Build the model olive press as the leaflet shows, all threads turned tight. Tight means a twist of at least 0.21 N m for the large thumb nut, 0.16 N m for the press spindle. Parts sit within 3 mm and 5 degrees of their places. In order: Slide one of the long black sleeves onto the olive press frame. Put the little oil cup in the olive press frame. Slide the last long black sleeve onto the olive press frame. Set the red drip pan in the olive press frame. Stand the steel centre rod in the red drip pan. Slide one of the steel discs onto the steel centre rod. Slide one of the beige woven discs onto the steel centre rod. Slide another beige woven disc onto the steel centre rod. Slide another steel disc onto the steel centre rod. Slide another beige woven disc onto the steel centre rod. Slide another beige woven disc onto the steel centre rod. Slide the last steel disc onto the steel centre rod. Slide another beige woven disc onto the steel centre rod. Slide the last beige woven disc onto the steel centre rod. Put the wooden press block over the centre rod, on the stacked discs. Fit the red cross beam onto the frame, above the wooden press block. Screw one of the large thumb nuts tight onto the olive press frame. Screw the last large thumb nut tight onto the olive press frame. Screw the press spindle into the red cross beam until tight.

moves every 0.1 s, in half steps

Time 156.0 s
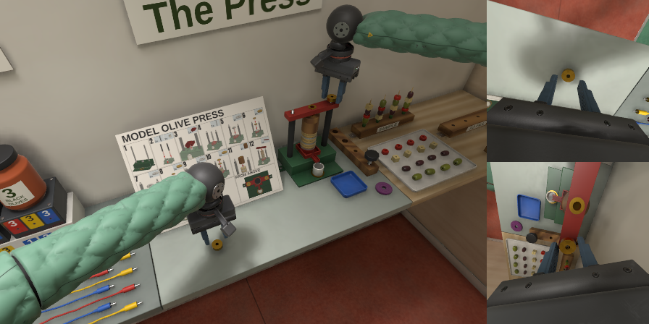C543 R559623447500600500417500556037e672577389 L474671357500600500408500460040e412580252

R503498498500386500500
R502498499500388500500e484530515
R502496499500386500500
R502498499500388500500
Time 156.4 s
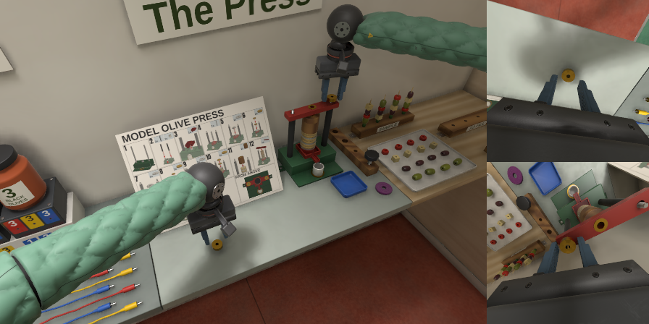C543 R559623447500600500402500479037e673582390 L474671357500600500408500460040e412580252

R503498498500402500500e484522512
R502498499500444500500
hold
hold
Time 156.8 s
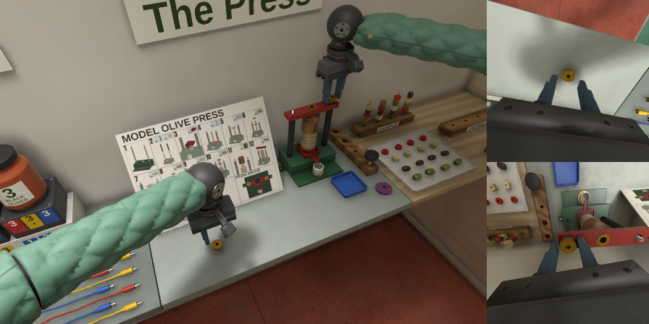C543 R559624447500600500416500446037e673584391 L474671357500600500408500460040e412580252

hold
R502496496500512500482
R503496498500530500500
R502496499500564500500
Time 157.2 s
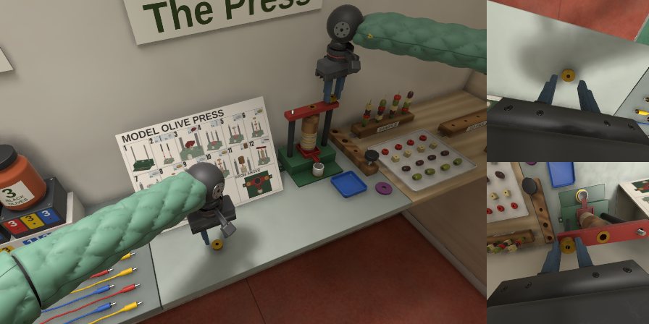C543 R559623447500600500409500460028e673584391 L474671357500600500408500460040e412580252

R502498499500594500500e483490500
R502498499500610500500
R502498499500614500500
R503498498500614500500e483484498
